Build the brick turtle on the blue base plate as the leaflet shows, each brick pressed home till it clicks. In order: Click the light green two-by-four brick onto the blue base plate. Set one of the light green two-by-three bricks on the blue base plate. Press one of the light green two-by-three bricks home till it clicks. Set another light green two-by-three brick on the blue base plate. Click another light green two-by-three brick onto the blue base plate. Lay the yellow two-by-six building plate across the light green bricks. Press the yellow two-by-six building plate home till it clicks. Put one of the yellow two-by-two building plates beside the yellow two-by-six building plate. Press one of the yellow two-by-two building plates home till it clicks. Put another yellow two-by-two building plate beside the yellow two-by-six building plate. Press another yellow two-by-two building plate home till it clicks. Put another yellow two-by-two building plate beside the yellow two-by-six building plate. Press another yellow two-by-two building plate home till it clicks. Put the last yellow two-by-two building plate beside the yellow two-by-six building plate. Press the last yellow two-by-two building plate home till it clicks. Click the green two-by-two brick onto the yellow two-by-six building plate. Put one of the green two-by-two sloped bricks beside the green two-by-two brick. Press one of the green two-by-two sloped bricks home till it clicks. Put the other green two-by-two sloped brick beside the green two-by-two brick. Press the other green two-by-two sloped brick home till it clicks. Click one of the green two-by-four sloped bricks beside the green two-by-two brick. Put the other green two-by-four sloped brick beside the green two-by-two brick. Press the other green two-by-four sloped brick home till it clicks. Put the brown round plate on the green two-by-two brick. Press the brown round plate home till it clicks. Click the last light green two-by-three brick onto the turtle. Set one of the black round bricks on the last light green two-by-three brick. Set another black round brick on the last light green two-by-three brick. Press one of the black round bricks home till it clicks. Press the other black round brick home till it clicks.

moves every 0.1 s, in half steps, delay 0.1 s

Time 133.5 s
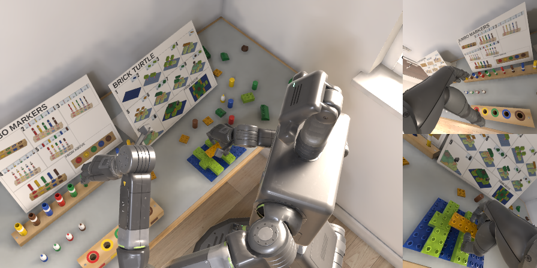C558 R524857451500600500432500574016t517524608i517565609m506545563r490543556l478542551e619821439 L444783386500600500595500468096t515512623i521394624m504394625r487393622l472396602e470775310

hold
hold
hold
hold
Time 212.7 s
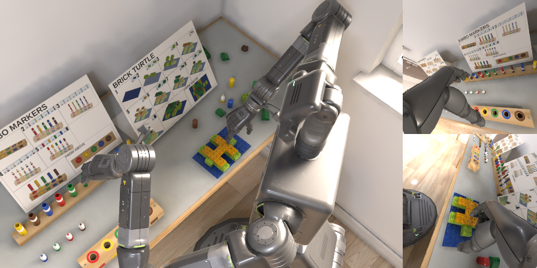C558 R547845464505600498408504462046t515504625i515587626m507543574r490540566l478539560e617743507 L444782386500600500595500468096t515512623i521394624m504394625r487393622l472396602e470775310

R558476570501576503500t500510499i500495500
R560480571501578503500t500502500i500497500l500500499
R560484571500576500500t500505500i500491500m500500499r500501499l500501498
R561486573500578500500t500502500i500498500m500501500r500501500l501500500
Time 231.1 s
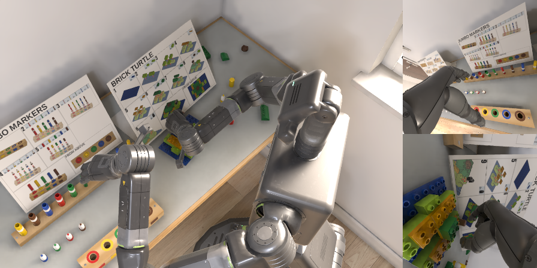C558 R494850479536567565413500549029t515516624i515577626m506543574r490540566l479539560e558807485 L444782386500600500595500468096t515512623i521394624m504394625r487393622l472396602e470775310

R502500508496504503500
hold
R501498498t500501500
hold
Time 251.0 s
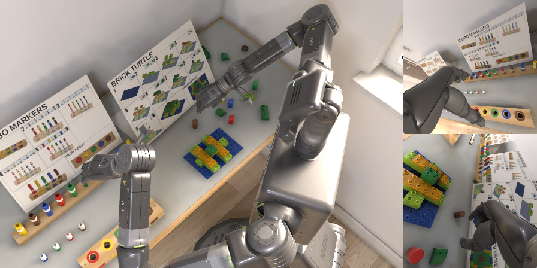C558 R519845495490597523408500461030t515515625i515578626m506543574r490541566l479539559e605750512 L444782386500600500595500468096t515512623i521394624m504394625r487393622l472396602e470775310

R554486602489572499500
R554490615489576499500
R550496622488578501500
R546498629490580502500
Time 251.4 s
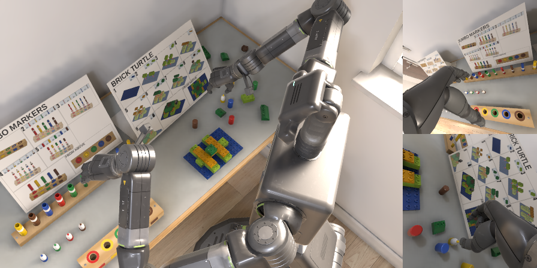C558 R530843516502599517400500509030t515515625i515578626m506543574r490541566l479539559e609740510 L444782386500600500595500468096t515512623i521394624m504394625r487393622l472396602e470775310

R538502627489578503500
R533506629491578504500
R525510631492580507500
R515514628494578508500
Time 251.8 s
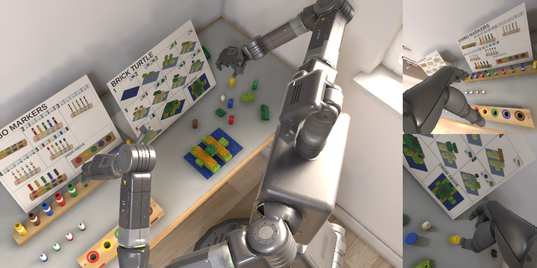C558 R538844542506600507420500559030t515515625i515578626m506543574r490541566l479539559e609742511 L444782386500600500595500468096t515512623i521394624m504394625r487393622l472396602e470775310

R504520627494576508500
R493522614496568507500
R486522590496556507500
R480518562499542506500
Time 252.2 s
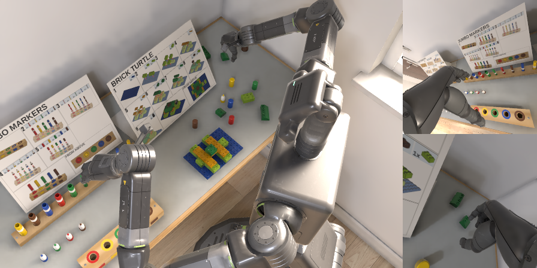C558 R539849566502600500458500591030t515515625i515578626m506543574r490541566l479539559e603755513 L444782386500600500595500468096t515512623i521394624m504394625r487393622l472396602e470775310

R486512531501524503500
hold
hold
hold
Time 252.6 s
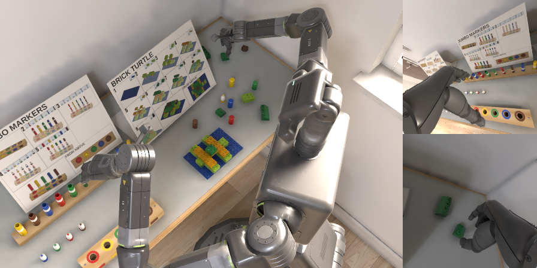C558 R537851573500600500472500596030t515515625i515578626m506543574r490541566l479539559e600760513 L444782386500600500595500468096t515512623i521394624m504394625r487393622l472396602e470775310

R499502497
R499528497500502500500
R500552500500504500500
R501554498
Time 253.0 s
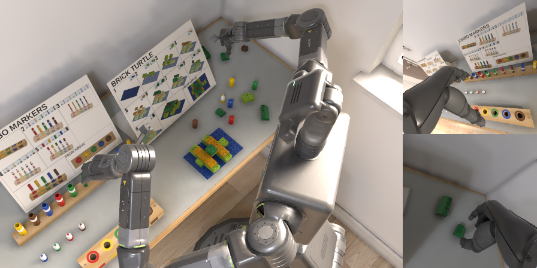C558 R537855573500600500473500596030t515515625i515578626m506543574r490541566l479539559e598764512 L444782386500600500595500468096t515512623i521394624m504394625r487393622l472396602e470775310

R501534498
hold
R501500498
hold
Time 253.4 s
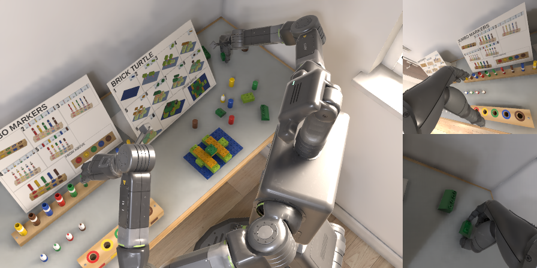C558 R537861573500600500474500596030t515515625i515578626m506543574r490541566l479539559e597767512 L444782386500600500595500468096t515512623i521394624m504394625r487393622l472396602e470775310

hold
R499498497
hold
Rt500504500i500495500
Rt500506500i500493500
Rt500506500i500493499
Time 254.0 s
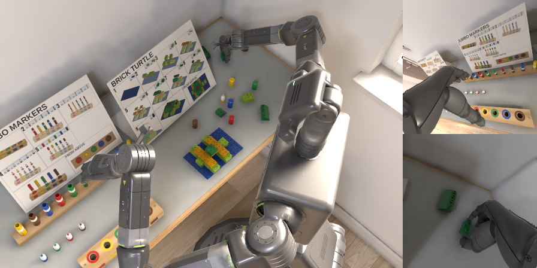C558 R537861573500600500474500596028t515517625i515576626m506543574r490541566l479539559e596768512 L444782386500600500595500468096t515512623i521394624m504394625r487393622l472396602e470775310

Rt500505500i500492499
Rt500505500i500493500
Rt500504500i500495500
Rt500505500i500498500
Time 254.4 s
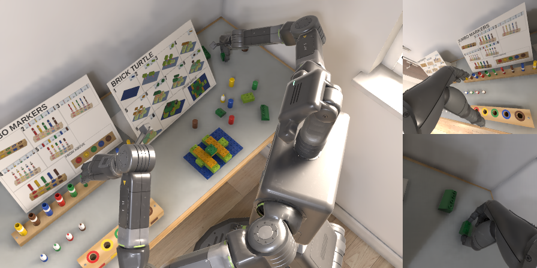C558 R537861573500600500474500596018t515523625i515568626m506543574r490541566l479539559e596768512 L444782386500600500595500468096t515512623i521394624m504394625r487393622l472396602e470775310

Rt501508498i501492498m500500499r500500499
Rt501516496i502484495m500500497r500500497l501500498
Rt502522493i503477492
Rm500500497r500500497l501500497
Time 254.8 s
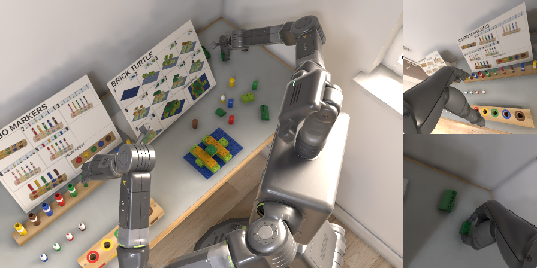C558 R537861573500600500474500596015t515525624i515566625m506543572r490541564l479539558e596767512 L444782386500600500595500468096t515512623i521394624m504394625r487393622l472396602e470775310

Rt502522493i504477492m500500497r500500497l501500497
Rm500500497
Rm500500497r500500497l500500498
Rm500500497r500500497l500500498
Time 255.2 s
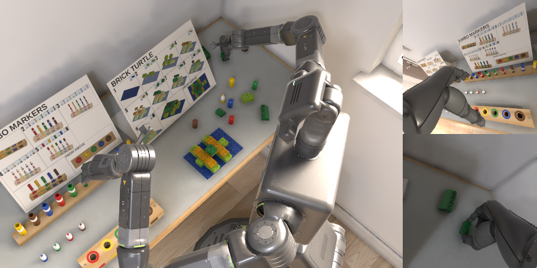C558 R537861573500600500474500596014t515526624i516566625m506544568r491540561l479539555e596768512 L444782386500600500595500468096t515512623i521394624m504394625r487393622l472396602e470775310

hold
R501486498m500500497r499501497l500501498
R501466498500498500500
R500440496500486500500
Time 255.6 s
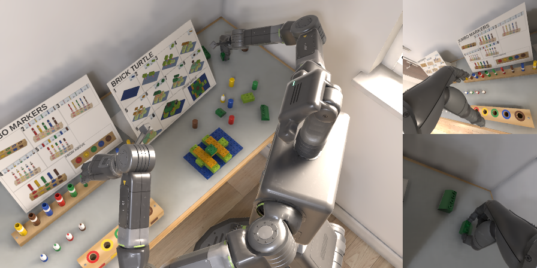C558 R537859573500600500473500596014t515526624i516566625m506544565r490541558l479540552e597766512 L444782386500600500595500468096t515512623i521394624m504394625r487393622l472396602e470775310

R499420488500464500500m500501498r500501499l500501499
R496412473500444500500
R493414458500436500500
R492418443500434500500m500501499r500501499l500501499
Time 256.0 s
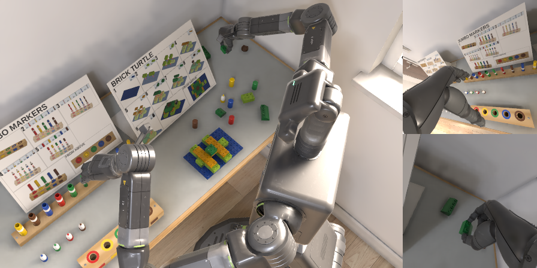C558 R536845570500600500449500586015t515526624i516566625m506545563r490542557l478541552e603755513 L444782386500600500595500468096t515512623i521394624m504394625r487393622l472396602e470775310

R491430436499436502500
R489442431499440502500
R487452423500438500500
R484458415500436500500
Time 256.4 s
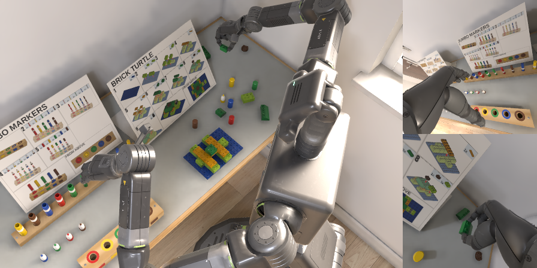C558 R534831555500600501414500552015t515526624i516566625m506545563r490542556l478542551e610738510 L444782386500600500595500468096t515512623i521394624m504394625r487393622l472396602e470775310

R483462405498430499500
R481466395497426501500
R479470387497422501500
R478476384497422501500
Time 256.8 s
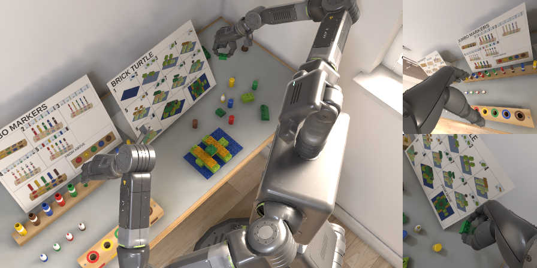C558 R530824536500600501400500504015t515526624i516566625m506545563r490542556l478542551e614736508 L444782386500600500595500468096t515512623i521394624m504394625r487393622l472396602e470775310

R478482384498422499500
R479488382498420499500
R478492384498420499500
R478496384498422499500
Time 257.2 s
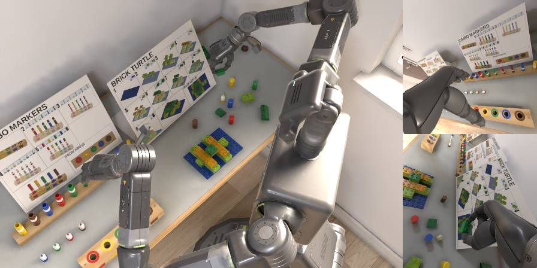C558 R526822513500600500413500452015t515526624i516566625m506545563r490542556l478542551e613740509 L444782386500600500595500468096t515512623i521394624m504394625r487393622l472396602e470775310

R479500382498422499500
R479504382498422499500
R480508385500422500500t503521494r500501500
R480514385500420500500
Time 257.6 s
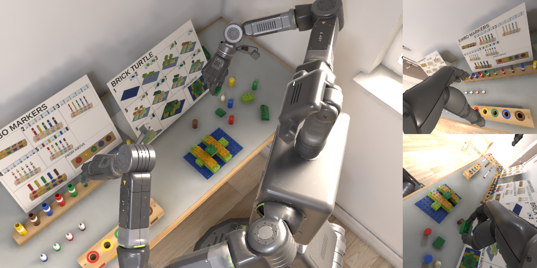C558 R523822493500600500444500417015t515526624i516566625m506545563r490542556l478542551e607747512 L444782386500600500595500468096t515512623i521394624m504394625r487393622l472396602e470775310

R479520387498422499500
R480524389498424499500e406572506
R480530389500424500500e394570498
R482536393500424500500
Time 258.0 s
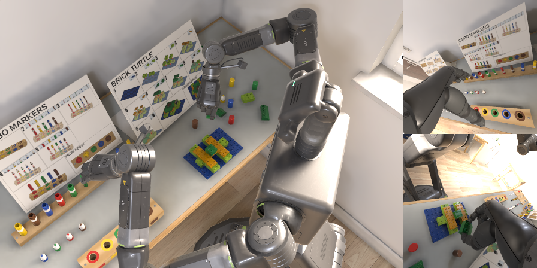C558 R518828468500600500503500400015t516526624i516566625m506545563r490543556l478542551e585765514 L444782386500600500595500468096t515512623i521394624m504394625r487393622l472396602e470775310

R484546398500424500500
R486556408500426500500
R489560424500432500500
R493558449500446500500
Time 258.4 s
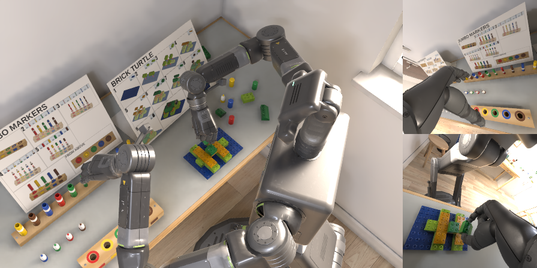C558 R515837451500600500547500412015t516526624i516566625m506545563r490543556l478542551e568776510 L444782386500600500595500468096t515512623i521394624m504394625r487393622l472396602e470775310

R498548470500460500500
R500526487500480500500
hold
hold
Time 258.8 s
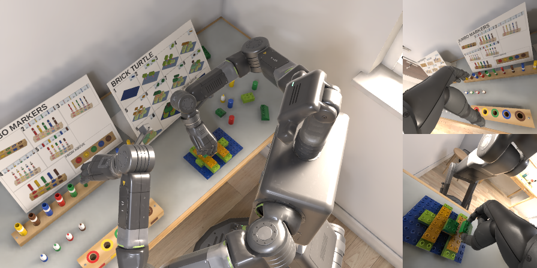C558 R514845445501600500567499425015t516526624i516566625m506545563r490543556l478542551e557784503 L444782386500600500595500468096t515512623i521394624m504394625r487393622l472396602e470775310

hold
hold
hold
R502518501496498503500
R501536503493496505500
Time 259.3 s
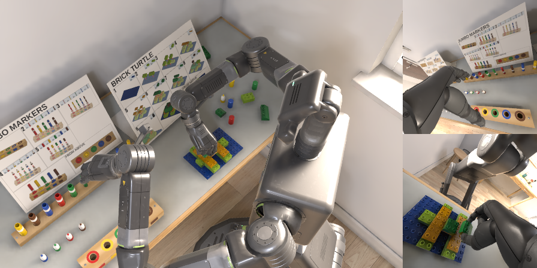C558 R514846446500600499567499426015t516526624i516566625m506545563r490543556l478542551e557784503 L444782386500600500595500468096t515512623i521394624m504394625r487393622l472396602e470775310

R503536504
R503520504
R504510500
R503508499
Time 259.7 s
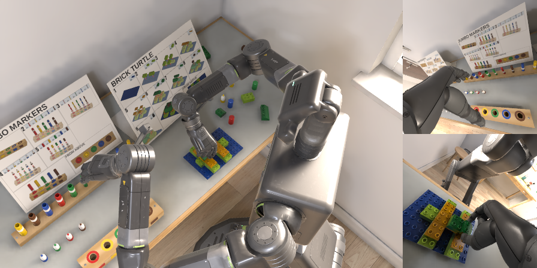C558 R514852446498600497568498426015t516526624i516566625m506545563r490543556l478542551e558786502 L444782386500600500595500468096t515512623i521394624m504394625r487393622l472396602e470775310

R502504501500496500500
R499500502
R500498500500502500500
R505498496500508500500
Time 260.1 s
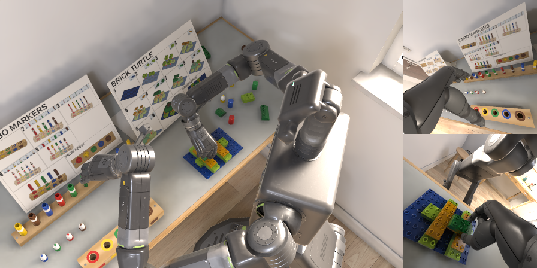C558 R514853447499600496568498427015t516526624i516566625m506545563r490543556l478542551e558786502 L444782386500600500595500468096t515512623i521394624m504394625r487393622l472396602e470775310

R507500495500502500500
R505500496500494500500
hold
R500502500500502500500
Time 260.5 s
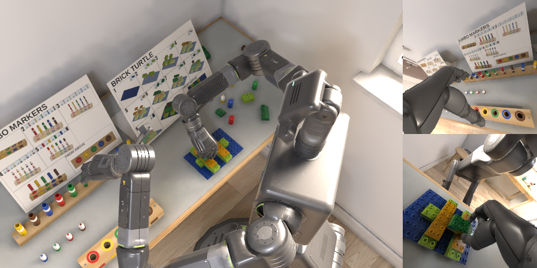C558 R515853446499600496569498428015t516525624i516566625m506545563r490543556l478542551e558787502 L444782386500600500595500468096t515512623i521394624m504394625r487393622l472396602e470775310

R500508500e499496502
R500514500
R500520500
R500522500
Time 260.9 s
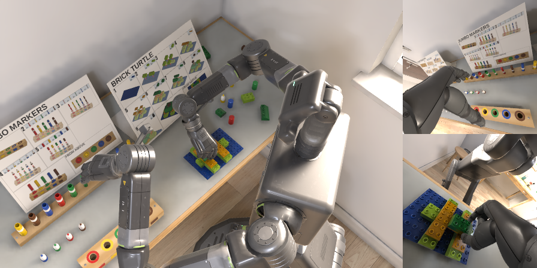C558 R515854446499600496568498426015t516526624i516566625m506545563r490543556l478542551e558786502 L444782386500600500595500468096t515512623i521394624m504394625r487393622l472396602e470775310

Rt501522493
R500518500
R500510500
R500500500
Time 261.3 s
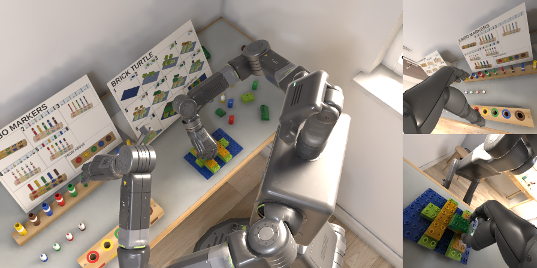C558 R515854446498600497568499426015t516525624i516566625m506545563r490543556l478542551e558786502 L444782386500600500595500468096t515512623i521394624m504394625r487393622l472396602e470775310

R500498500
hold
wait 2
R503498499t501512498i501488497
Rt500501500i500500501
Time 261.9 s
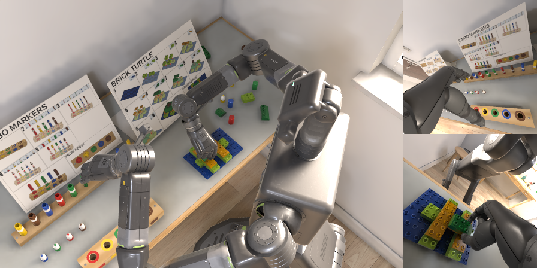C558 R515853446499600496568498426017t516524624i516567626m506545563r490543556l478542551e558786502 L444782386500600500595500468096t515512623i521394624m504394625r487393622l472396602e470775310

Rt500499500i500501500
R501496498t500499500i500501500
R501488498t500498499i500502499
R501476498t500498500i500502500
R503468499t500495500i500506500m500499504r500498503l500499503
R503468499t500497500m500498507r500497504
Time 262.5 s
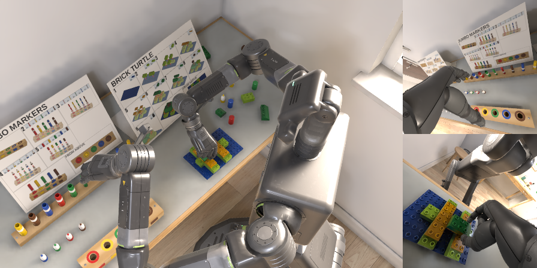C558 R515851446499600496568498426021t516522624i516569625m506545563r490543556l478542551e558785503 L444782386500600500595500468096t515512623i521394624m504394625r487393622l472396602e470775310

R501478498i499504500m500498507r500498507l501498506
R501490498m500499507l500499504
Rm500500505r500500504l500500503
Rl500500502
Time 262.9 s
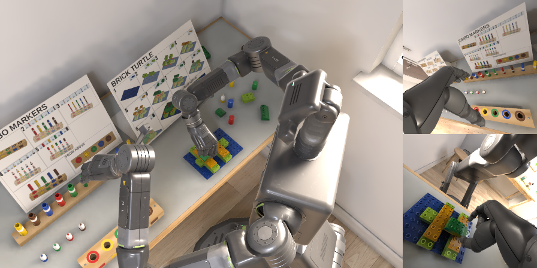C558 R515847446499600496568498426024t516519624i515574626m506543572r490541563l478540557e558784504 L444782386500600500595500468096t515512623i521394624m504394625r487393622l472396602e470775310

Rr500500502
Rt500505501i500494500m500500501r500500502l501499502
R502500501t499510501i500488500
R502502501t499511501i500487500
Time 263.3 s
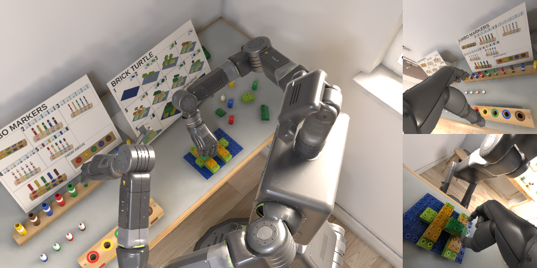C558 R515847446499600496568498426018t515523625i515569626m506543574r490540566l479539559e558784504 L444782386500600500595500468096t515512623i521394624m504394625r487393622l472396602e470775310

Rt500512500i501489500
R503502499t500505500
R503502499t500505500
R501502498t500504499i500495499
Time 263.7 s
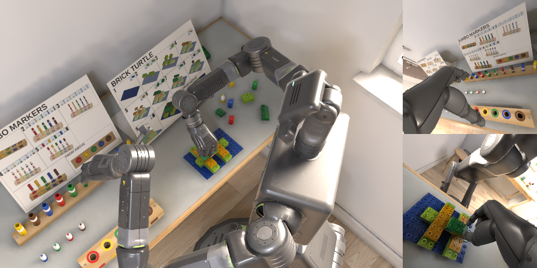C558 R515848446499600496568498426003t515533625i516559626m506543574r490540566l479539559e558784504 L444782386500600500595500468096t515512623i521394624m504394625r487393622l472396602e470775310

R501500498t500503500i500499500
R501500498
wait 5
R503502499
R503508499
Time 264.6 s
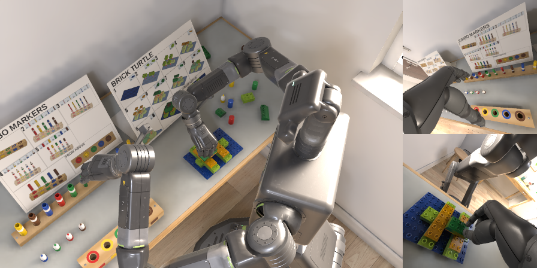C558 R515848446499600496568498426000t515536625i516557626m506543574r490540566l479539559e558784503 L444782386500600500595500468096t515512623i521394624m504394625r487393622l472396602e470775310

R503518499
R501528498
R503536499i499501500
Rt500500499
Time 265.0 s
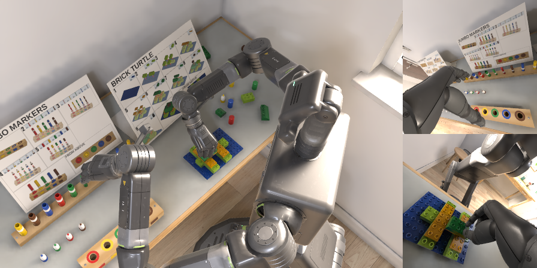C558 R515849446498600496568498426000t515536625i516557625m506543574r490540566l479539559e558785503 L444782386500600500595500468096t515512623i521394624m504394625r487393622l472396602e470775310

Ri499502500
hold
R500522500
R500502500t501505499i501496499m500500499r500500499
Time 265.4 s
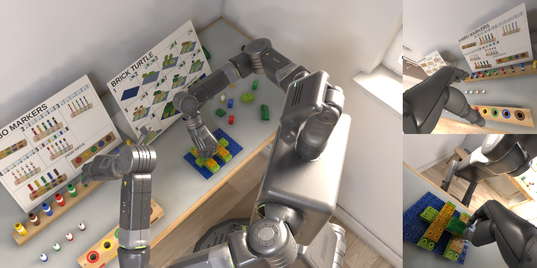C558 R515850446498600496568498426000t515535624i516557624m506543574r490540566l479539559e558785503 L444782386500600500595500468096t515512623i521394624m504394625r487393622l472396602e470775310

R500492500t501510497i501491497m500500497r500500497l500500498
R500492500t501514496i502487496l501500497
Rm500500497r500500497
Rm500500497r500500497l501501497
